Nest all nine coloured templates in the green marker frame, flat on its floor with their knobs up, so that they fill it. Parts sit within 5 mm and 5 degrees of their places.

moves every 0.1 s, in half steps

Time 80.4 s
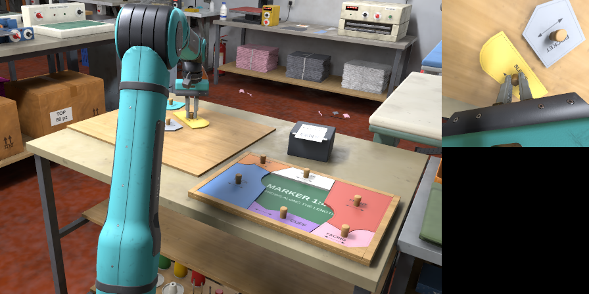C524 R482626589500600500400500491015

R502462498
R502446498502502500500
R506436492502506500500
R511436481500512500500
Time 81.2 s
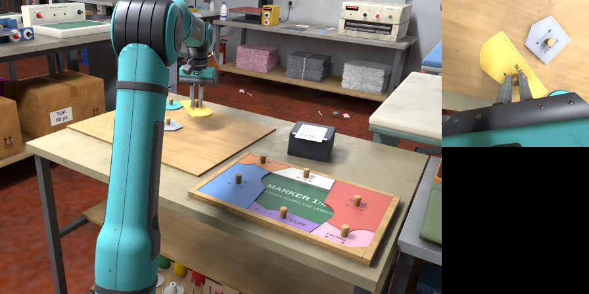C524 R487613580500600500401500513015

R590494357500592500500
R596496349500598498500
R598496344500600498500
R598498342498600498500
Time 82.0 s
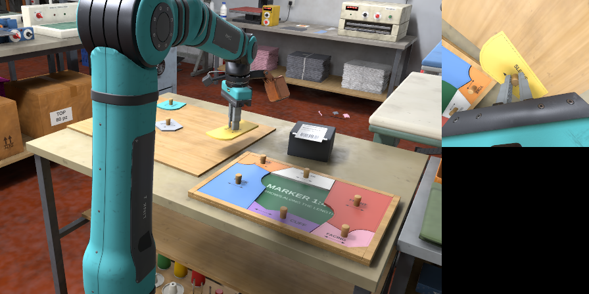C524 R518613531499600501469499595015

R598498342498600498500
R596498343498600498500
R596498343498602498500
R596498345496602498500
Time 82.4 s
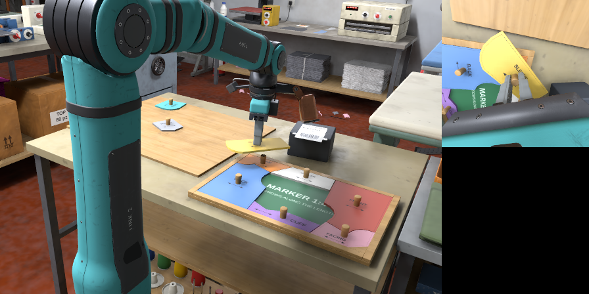C524 R534613506500600501526499597015

R594496351496598500500
R587498361496590500500
R572500382498574498500
R557506407498558498500
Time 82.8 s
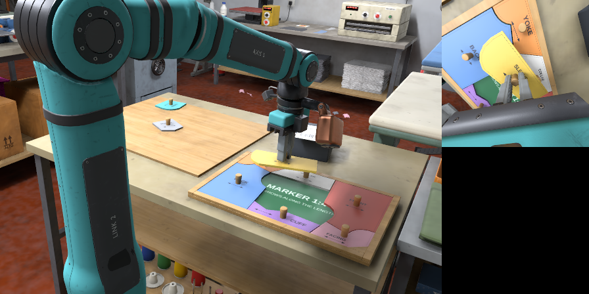C524 R547613485499600501567500574015

R537518440498538498500
R522532465498522500500
R509542483
R504542494
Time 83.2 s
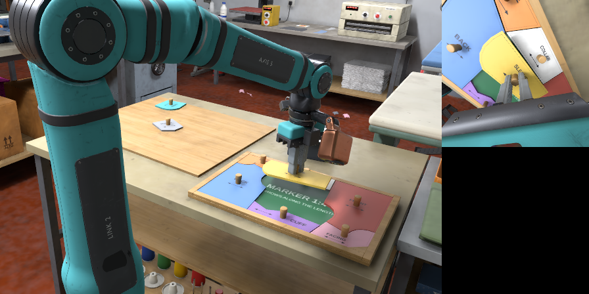C524 R554618475500600500582500557015

R500532498500502498500
R498520498
hold
hold
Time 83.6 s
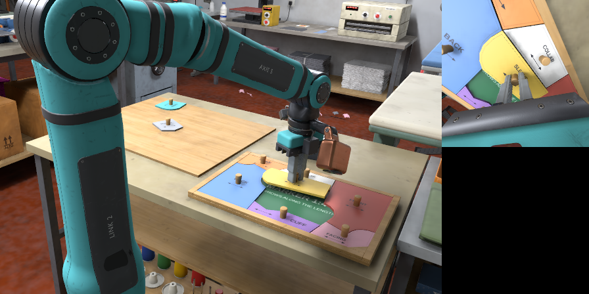C524 R554622475500600500583500556015

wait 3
R498498500
R496500500
hold
hold
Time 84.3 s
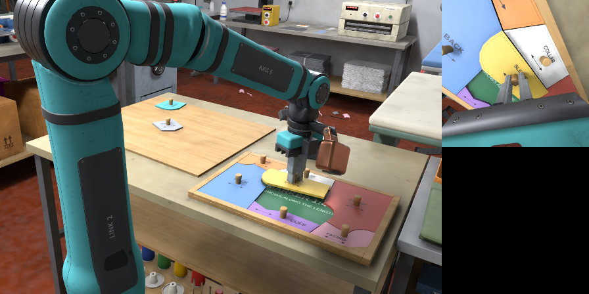C524 R553623475500600500583500556015

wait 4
R498500498
R498502498
R498506498
R500508500
R500508500
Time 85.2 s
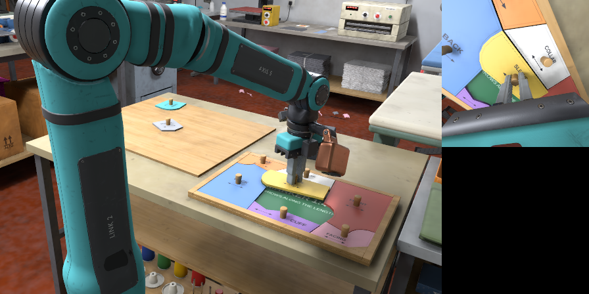C524 R553624475500600500583500556015

R500508500
R500506500
R500504502
hold
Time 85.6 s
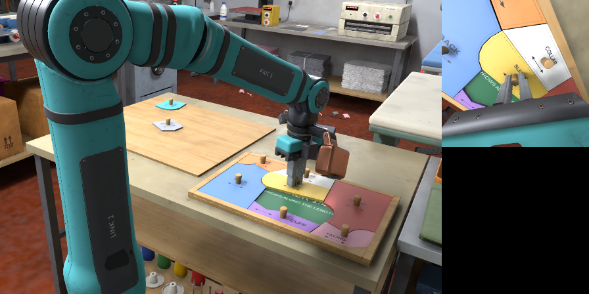C524 R554625475500600500583500556015

R498500502
R498500500
R498502500
hold
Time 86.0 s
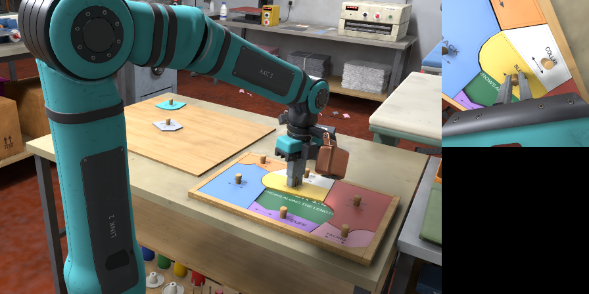C524 R554626475500600500583500556015

hold
hold
R498498498
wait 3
R498498500500500500528
hold
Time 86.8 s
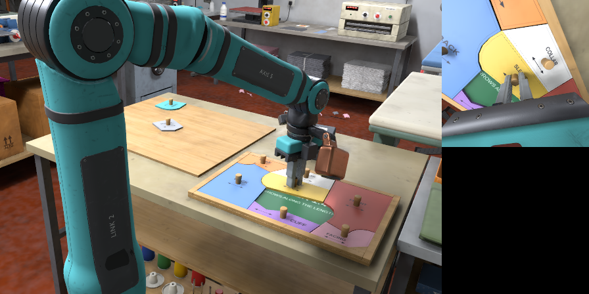C524 R554626475500600500583500556025

hold
hold
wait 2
R500492498
R500486500
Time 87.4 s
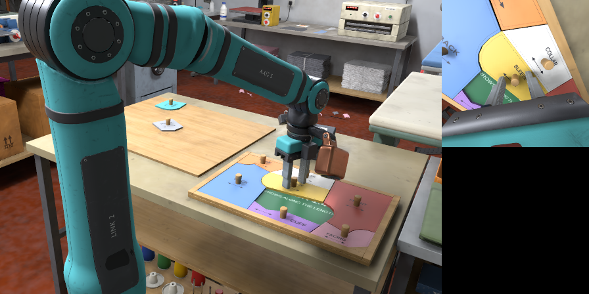C524 R554626475500600500583500556043

R498470502
R494456506
R487448519
R474448535
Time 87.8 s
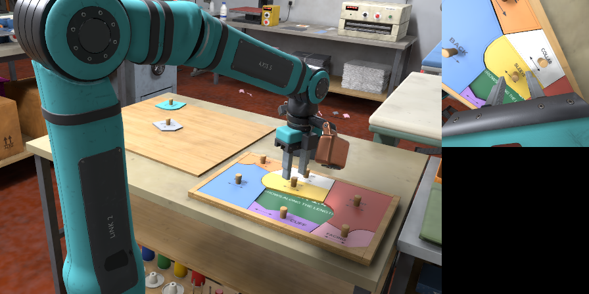C524 R553619477500600500583500556043

R456460567
R437474596
R421486624
R410494643
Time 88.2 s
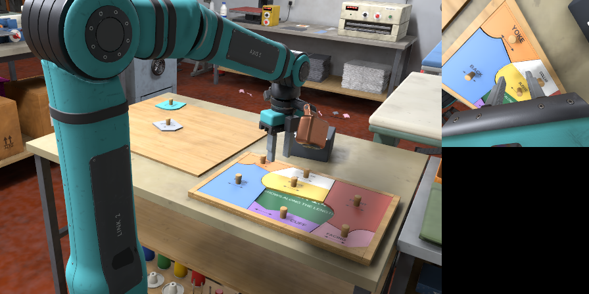C524 R543615493501600499583500556043

R402498652
R398498656502498502500
R396498658
R396498658
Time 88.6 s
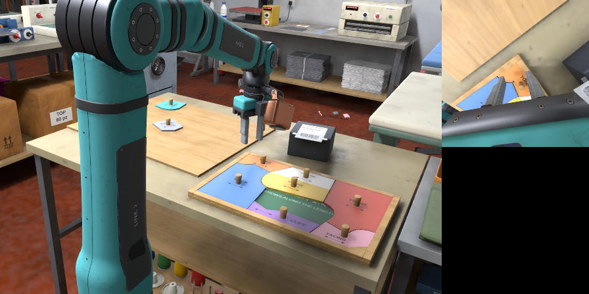C524 R527615519501600499582500557043

R396500658
R398500658
R398500658
R398498658
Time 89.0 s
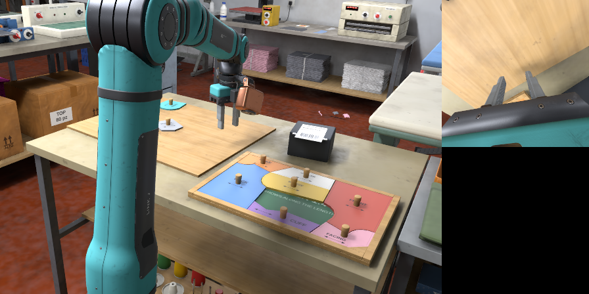C524 R510615545501600499582500557043

R398498658
R398498658
R398500658
R398500658
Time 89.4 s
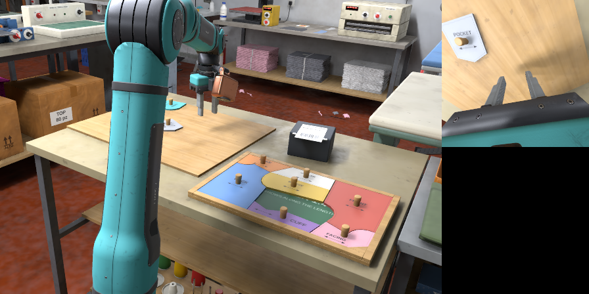C524 R494615571501600499582500557043

R398500658
R400500658
R400500658
R400502656
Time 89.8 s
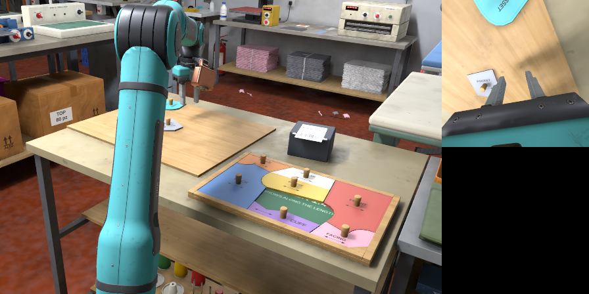C524 R478615597501600499582500557043

R404506651
R412510641
R426514618
R445514591
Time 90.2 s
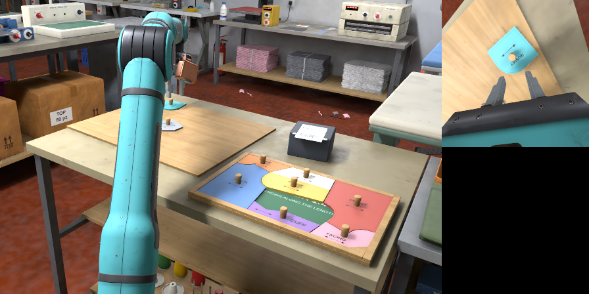C524 R463617619500600499582500557043

R463510558
R482506531
R493500512
hold
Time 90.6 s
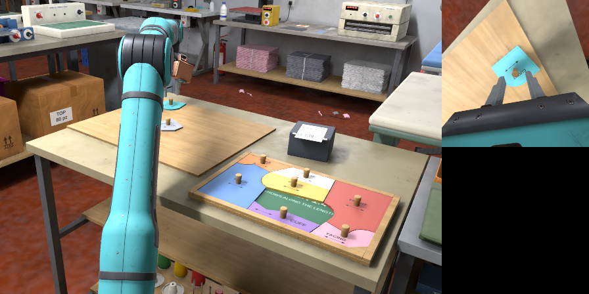C524 R460618625500600500582500557043

hold
hold
R500498498500498500500
hold
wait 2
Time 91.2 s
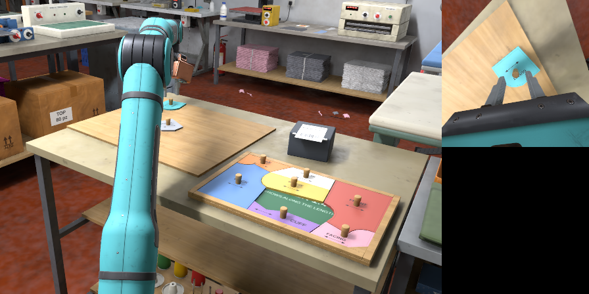C524 R460618625500600500582500558043

R502496498
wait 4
R504496496
hold
hold
hold
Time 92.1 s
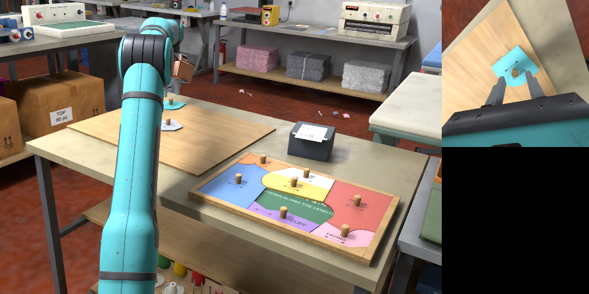C524 R460618625500600500582500558043

hold
R500510496
R502522496
R502534496
R502536496
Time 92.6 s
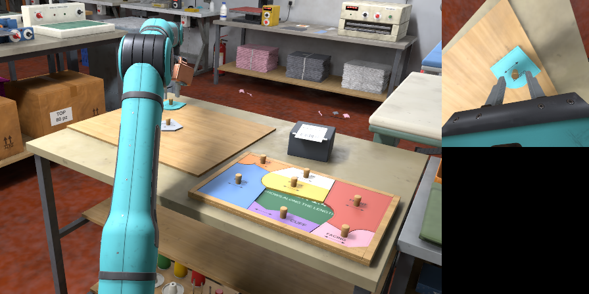C524 R460621625500600500582500558043

R500530496
R500520498
hold
hold
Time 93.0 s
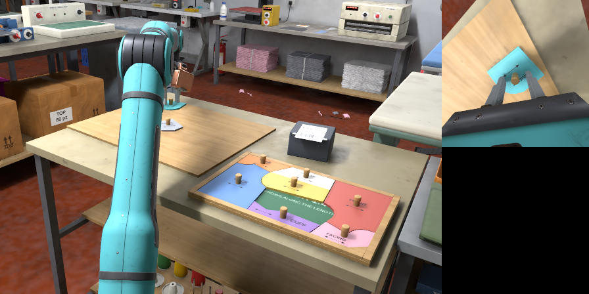C524 R460626625500600500582500558043

hold
R502496498500500500460
R502498498500500500460
R502498498500500500470
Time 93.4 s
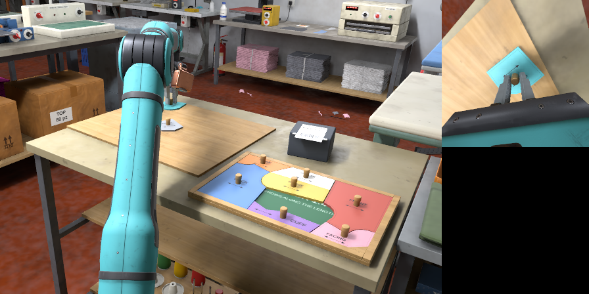C524 R460626625500600500582500558015

hold
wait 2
R500490498
R500482498
R500462496
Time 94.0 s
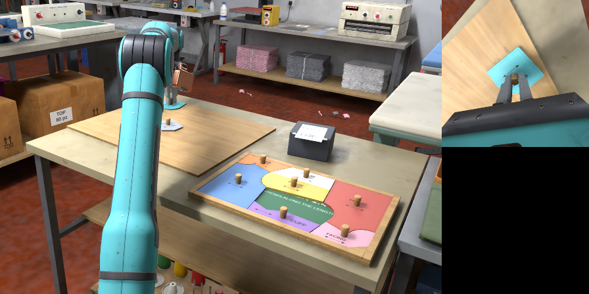C524 R460626625500600500582500558015

R502444496
R505432490
R511434479500496500500
R526450455500490500500
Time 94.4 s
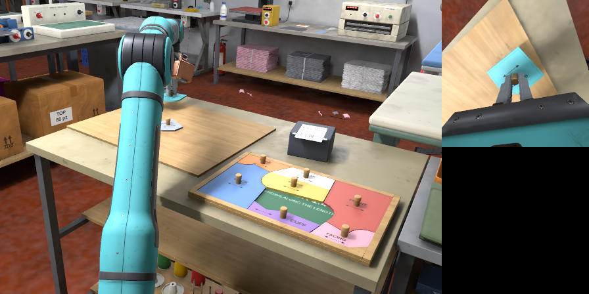C524 R460617624500600500582500558015

R540468430500482500500
R560482397500476500500
R575490370500470500500
R586494349500464500500
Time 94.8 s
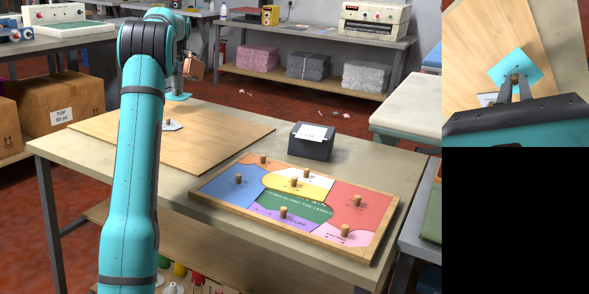C524 R469613610500600500574500567015

R591496339500462500500
R593496335500460500500
R593496335500460500500
R593496335500460498500
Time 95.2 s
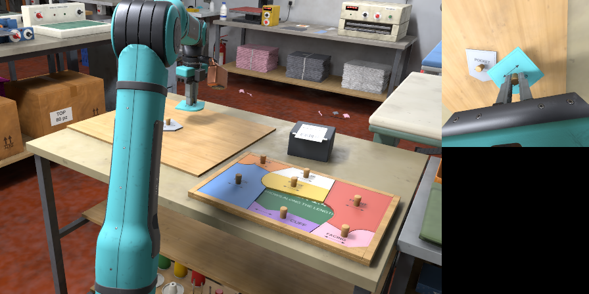C524 R484613583499600500557500582015

R595496335500460498500
R595496333498462498500
R595496333498462498500
R593496335498460498500
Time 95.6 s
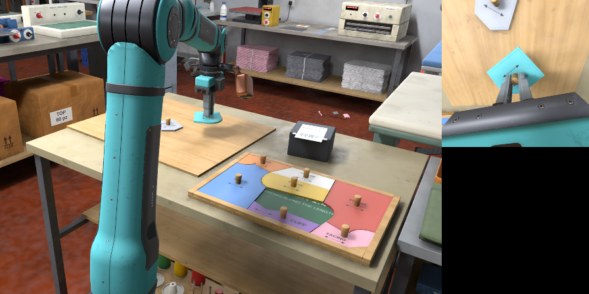C524 R499613556499600500537500593015

R595496335500460498500
R595498335500460498500
R595498335500460498500
R593496335498460498500
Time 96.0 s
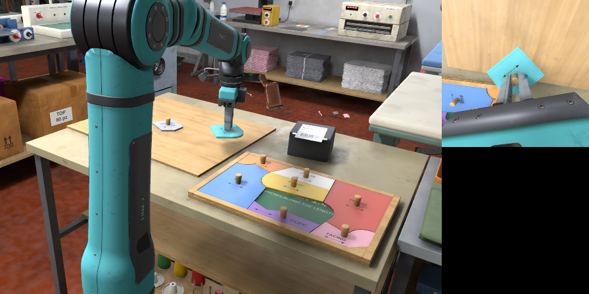C524 R514613529499600501515499599015

R593496335498460498500
R593496335498462498500
R595496335498462498500
R595496335498460498500
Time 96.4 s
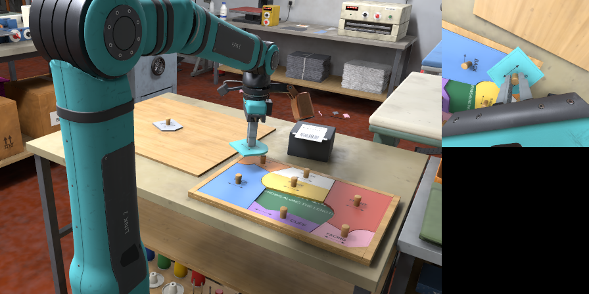C524 R529613502499600501492499600015

R595496335498460498500
R593496335498460498500
R593496337498460498500
R590496343500462498500
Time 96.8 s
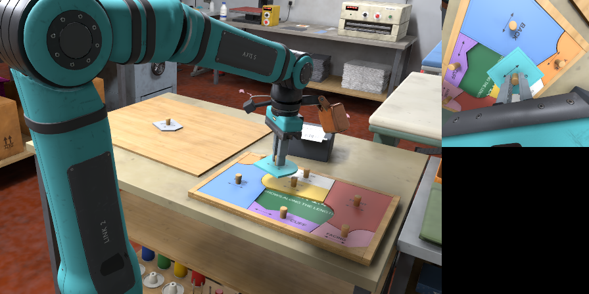C524 R545613475499600500470499595015

R584498353498464498500
R571500376498470498500
R557504403498478498500
R537518436498486498500
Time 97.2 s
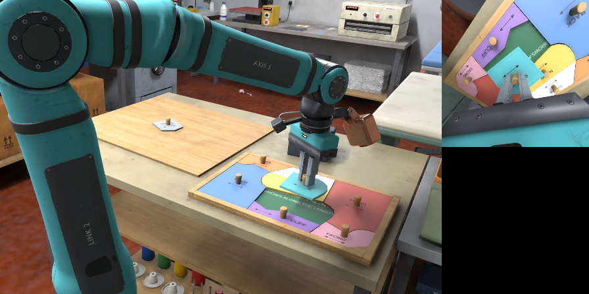C524 R557613454499600500453499588015

R522530463498492498500
R509540483
R504540494
R500532498
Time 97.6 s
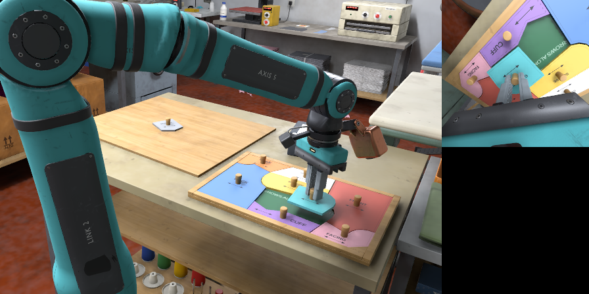C524 R560619449500600499449500586015

R500520498
R500508500
hold
hold
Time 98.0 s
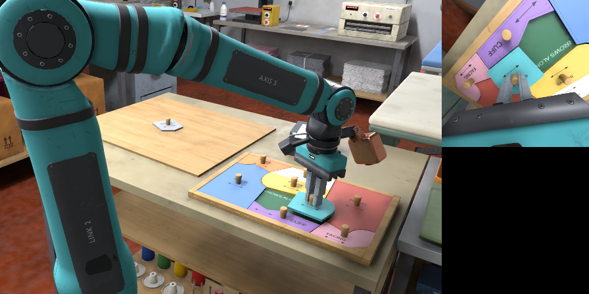C524 R560622449500600499450501586015

hold
hold
R498498498
R496498498
R494500498
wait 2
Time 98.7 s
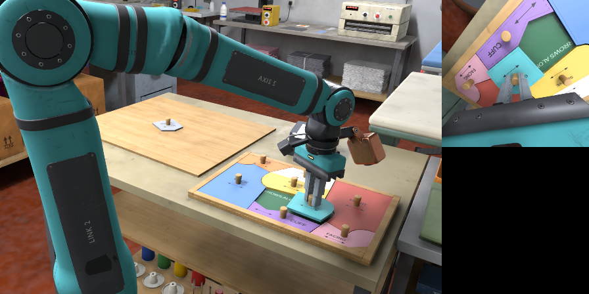C524 R559622449500600499450501586015

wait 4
R498500502
R496502504
R496506504
R498508502
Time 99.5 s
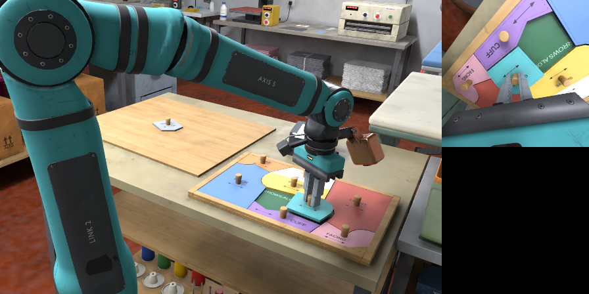C524 R559623450500600499450501586015

R500508498
R502508496
R502506496
R504504496
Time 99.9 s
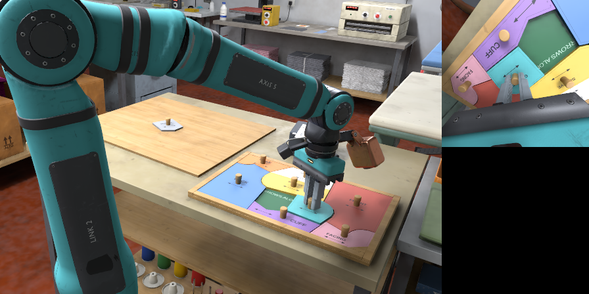C524 R560625450500600499450500586015

R504502496
R502502496
hold
R500502498
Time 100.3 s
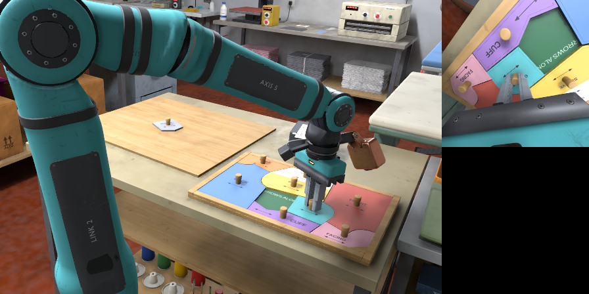C524 R560625449500600499450500586015

hold
hold
R500500498500500500528
hold
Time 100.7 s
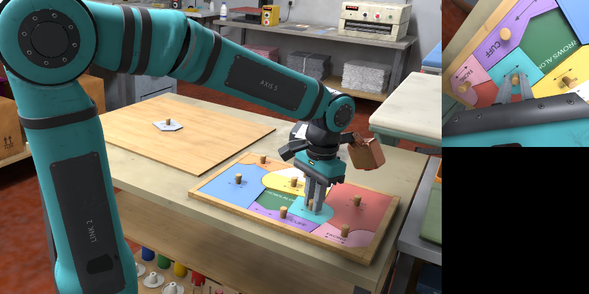C524 R560626449500600500450500586029

hold
hold
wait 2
R498492500
R498484500
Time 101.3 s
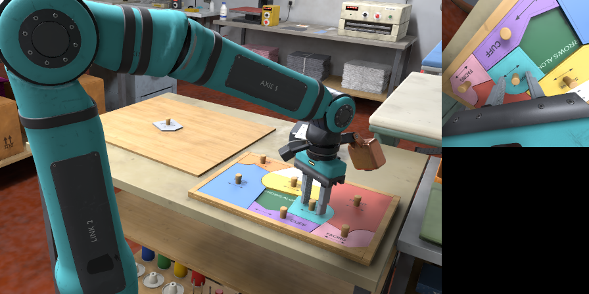C524 R560625449500600500450500586043

R496470500
R494456504
R485448517
R472448534
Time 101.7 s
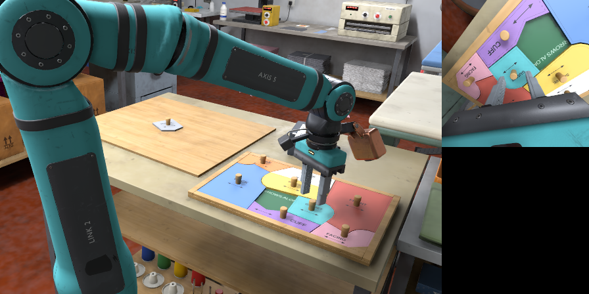C524 R559619451500600500450500586043

R449460561
R428476584
R410488611
R397494626
